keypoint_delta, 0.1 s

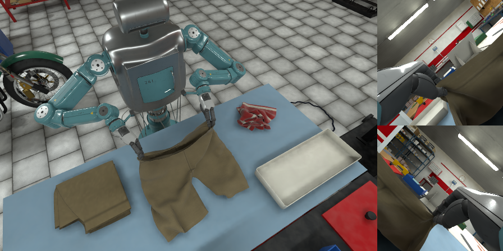R -212 739 396, 34 83 -45, 51 -56 -65, 0, tips 12 36 124, 21 46 124, 8 49 126. L 78 738 550, 18 83 -53, -25 56 79, 0, tips 15 -40 125, 21 -50 125, 4 -48 126. Base. Camera 956, -2 81 59, 100 2 0

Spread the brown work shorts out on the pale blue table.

R495512511495504506496505505t506530487i497484491m497489494 L494512511496506510499503502t504468485i499519490m501510494 B500500500
